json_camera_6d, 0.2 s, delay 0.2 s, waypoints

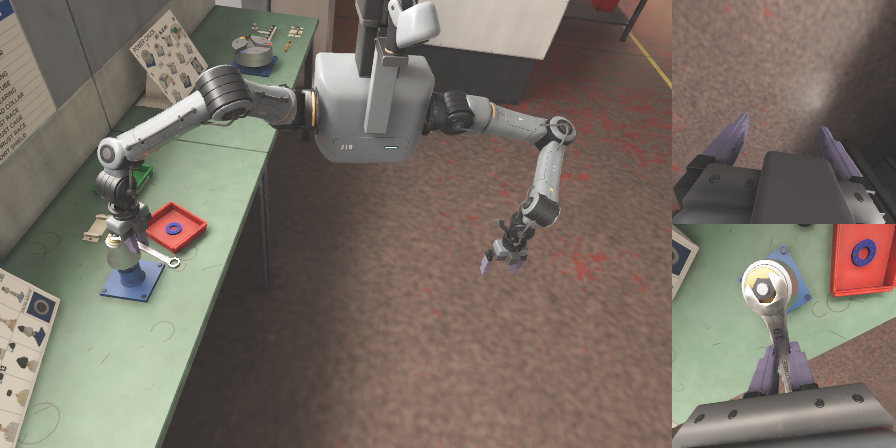R -523 55 1184, -7 69 72, 47 -61 63, 19. L 537 148 1474, -8 69 72, -99 1 -12, 94. Base. Camera 2043, 8 -69 -72
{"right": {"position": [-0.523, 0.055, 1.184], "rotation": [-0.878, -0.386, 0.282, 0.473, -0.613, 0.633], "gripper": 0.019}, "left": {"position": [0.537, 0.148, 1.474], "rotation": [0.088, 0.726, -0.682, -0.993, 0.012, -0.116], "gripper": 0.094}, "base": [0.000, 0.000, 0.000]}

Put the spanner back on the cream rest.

{"right": {"position": [-0.508, 0.057, 1.182], "rotation": [-0.881, -0.384, 0.275, 0.467, -0.614, 0.636], "gripper": 0.000}, "left": {"position": [0.536, 0.148, 1.474], "rotation": [0.088, 0.726, -0.682, -0.993, 0.011, -0.117], "gripper": 0.094}, "base": [0.000, 0.000, 0.000]}
